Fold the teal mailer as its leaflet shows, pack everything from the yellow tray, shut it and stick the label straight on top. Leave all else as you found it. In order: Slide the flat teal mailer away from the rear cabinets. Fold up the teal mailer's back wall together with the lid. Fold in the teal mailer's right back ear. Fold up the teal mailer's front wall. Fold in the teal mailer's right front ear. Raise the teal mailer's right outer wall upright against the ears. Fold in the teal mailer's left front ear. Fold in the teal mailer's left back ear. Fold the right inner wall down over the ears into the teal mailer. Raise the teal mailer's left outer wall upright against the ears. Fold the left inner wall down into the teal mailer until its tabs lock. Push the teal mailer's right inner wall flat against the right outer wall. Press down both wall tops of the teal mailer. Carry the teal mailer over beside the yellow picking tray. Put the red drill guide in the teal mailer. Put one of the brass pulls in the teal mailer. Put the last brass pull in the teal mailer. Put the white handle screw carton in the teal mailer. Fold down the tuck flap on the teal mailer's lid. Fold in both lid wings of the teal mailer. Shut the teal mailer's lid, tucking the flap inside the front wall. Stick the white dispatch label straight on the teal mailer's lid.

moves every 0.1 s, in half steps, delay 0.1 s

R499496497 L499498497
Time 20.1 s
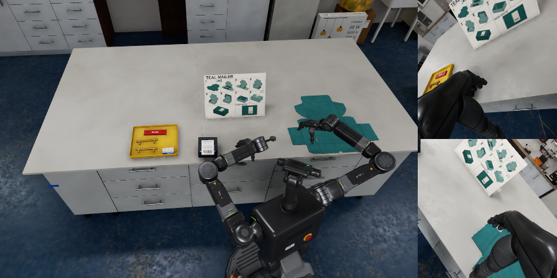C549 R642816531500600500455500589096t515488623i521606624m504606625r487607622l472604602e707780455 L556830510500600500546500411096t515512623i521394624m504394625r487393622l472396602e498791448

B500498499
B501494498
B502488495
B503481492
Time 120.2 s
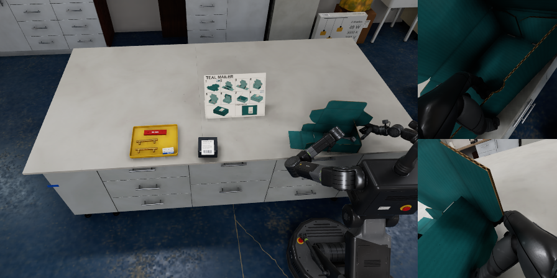C549 R738848563422562489492508599096t514491622i524603625m506606625r490541566l479539559e828799488 L692858543497599488469487406043t515487625i523431624m506427623r490459564l478461559e622835488

hold
hold
hold
hold
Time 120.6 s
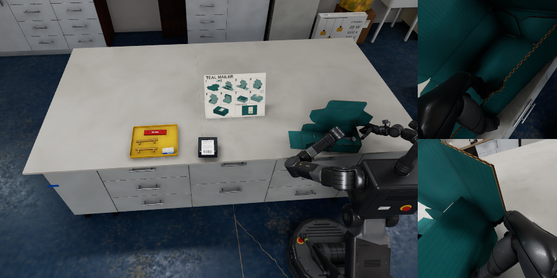C549 R738848564422562490493507599096t514491622i524602625m506606625r490541566l479539559e828799488 L692858543497599488469487406043t515487625i523431624m506427623r490459564l478461559e622835488

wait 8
Ri500490502
hold
hold
hold
hold
hold
hold
hold
Ri501490502
hold
hold
Ri501490503
hold
hold
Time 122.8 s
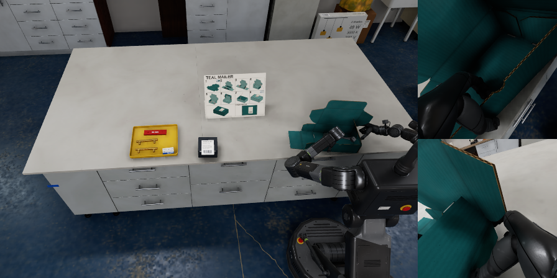C549 R738848564422562490493507599096t514491622i523601625m506606625r490541566l479539559e828799488 L692858543497599488469487406043t515487625i523431624m506427623r490459564l478461559e622835488

Ri502489502
Ri502490502
hold
hold
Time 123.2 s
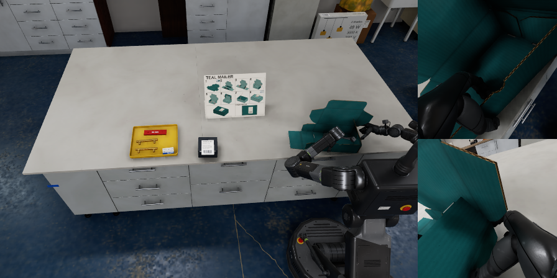C549 R738848564422562490493507599096t514491622i524600626m506606625r490541566l479539559e828799488 L692858543497599488469487406043t515487624i523431624m506427623r490459564l478461559e622835488

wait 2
R490500499i501491502
hold
R492500500500502500500t502509503i500493502m500497500
R498502499500512500500t501515502i500499500m500491500
R503502497498526499500t501518502i500501500m500487500e511506485
R508504494498536499500t502516501m500488500
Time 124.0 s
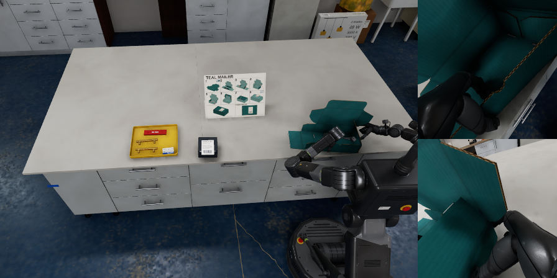C549 R739848564422562491495508600095t513492623i524601626m506603625r490541566l479539559e829798488 L692858543497599488469487406043t515487624i523431624m506427623r490459564l478461559e622835488

R511504497500542500500t504515501m500500501e511562459
R513502500502542501500t505514501i500499500m500503500
R508500500502532501500t506514501i500501500
R502498501500520500500t506513501
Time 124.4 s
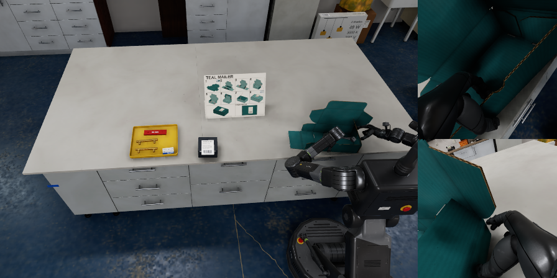C549 R741848562422562509518509598081t509504624i524602626m506598626r490541566l479539559e831806481 L692858543497599488469487406043t515487625i523431624m506427623r490459564l478461559e622835488

R496500499t506501501i500499500m500499500
R496502499t506516499i499489502m500489500r500500498l500500499
R494502498t507531494i499480502m500480499r500500497l500500497
R492502498t508542488i499475501m500476497
